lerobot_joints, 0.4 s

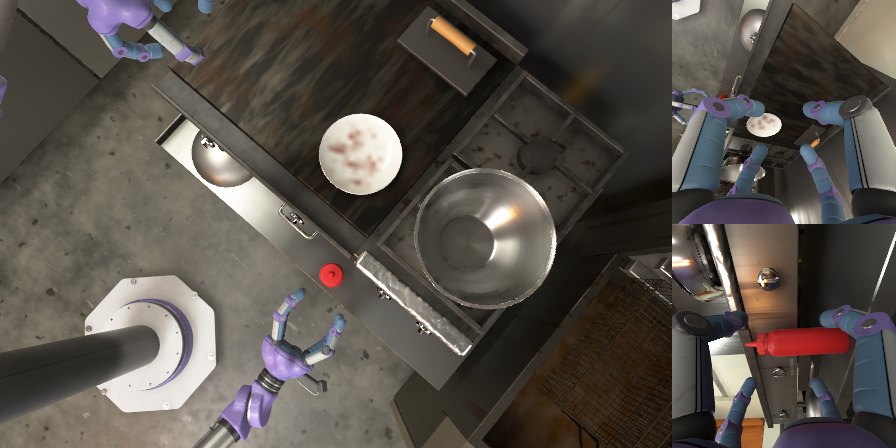R joints -16 21 77 -10 35 -119, 574 -408 757, 99 12 -1, -9 74 -67, 138, tips 0 -79 179, 79 0 179, 0 79 179, -79 0 179. L joints 74 -16 53 59 -145 -32, 787 40 1207, 24 -17 -96, 27 96 -10, 81, tips 0 50 179, 51 0 179, 0 -51 179, -51 0 179. Camera 655 -412 1888, 9 9 -99, 66 -75 -1
{"right_j1.pos": -16.0, "right_j2.pos": 21.4, "right_j3.pos": 76.7, "right_j4.pos": -10.5, "right_j5.pos": 35.2, "right_j6.pos": -119.0, "right_grip.pos": 70, "right_thumb_x.pos": 0.0, "right_thumb_y.pos": -78.6, "right_thumb_z.pos": 178.8, "right_index_x.pos": 78.6, "right_index_y.pos": 0.0, "right_index_z.pos": 178.8, "right_middle_x.pos": 0.0, "right_middle_y.pos": 78.6, "right_middle_z.pos": 178.8, "right_ring_x.pos": -78.6, "right_ring_y.pos": 0.0, "right_ring_z.pos": 178.8, "left_j1.pos": 73.8, "left_j2.pos": -15.8, "left_j3.pos": 52.8, "left_j4.pos": 59.2, "left_j5.pos": -144.8, "left_j6.pos": -31.9, "left_grip.pos": 42, "left_thumb_x.pos": 0.0, "left_thumb_y.pos": 50.4, "left_thumb_z.pos": 179.0, "left_index_x.pos": 50.7, "left_index_y.pos": 0.0, "left_index_z.pos": 178.9, "left_middle_x.pos": 0.0, "left_middle_y.pos": -50.7, "left_middle_z.pos": 179.0, "left_ring_x.pos": -50.7, "left_ring_y.pos": 0.0, "left_ring_z.pos": 178.9}

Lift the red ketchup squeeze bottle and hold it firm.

{"right_j1.pos": -15.3, "right_j2.pos": 14.2, "right_j3.pos": 74.0, "right_j4.pos": -3.0, "right_j5.pos": 36.1, "right_j6.pos": -135.8, "right_grip.pos": 71, "right_thumb_x.pos": 0.0, "right_thumb_y.pos": -79.1, "right_thumb_z.pos": 178.7, "right_index_x.pos": 78.9, "right_index_y.pos": 0.0, "right_index_z.pos": 178.7, "right_middle_x.pos": 0.0, "right_middle_y.pos": 78.9, "right_middle_z.pos": 178.7, "right_ring_x.pos": -79.0, "right_ring_y.pos": 0.0, "right_ring_z.pos": 178.7, "left_j1.pos": 74.3, "left_j2.pos": -15.2, "left_j3.pos": 52.0, "left_j4.pos": 60.5, "left_j5.pos": -144.8, "left_j6.pos": -47.4, "left_grip.pos": 42, "left_thumb_x.pos": 0.0, "left_thumb_y.pos": 50.6, "left_thumb_z.pos": 179.1, "left_index_x.pos": 50.8, "left_index_y.pos": 0.0, "left_index_z.pos": 179.2, "left_middle_x.pos": 0.0, "left_middle_y.pos": -50.9, "left_middle_z.pos": 179.2, "left_ring_x.pos": -50.9, "left_ring_y.pos": 0.0, "left_ring_z.pos": 179.2}
